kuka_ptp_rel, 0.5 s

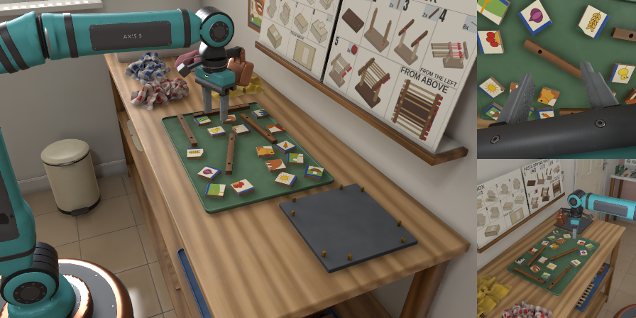R joints 15 -3 96 0 88 -20, 603 -143 172, 0 0 -100, -9 100 0, 56. Camera 69 -945 646, 51 67 -55, 80 -61 0

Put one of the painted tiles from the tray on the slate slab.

PTP_REL {A1 4.30, A2 -2.44, A3 11.49, A4 -0.14, A5 -9.25, A6 -17.37}
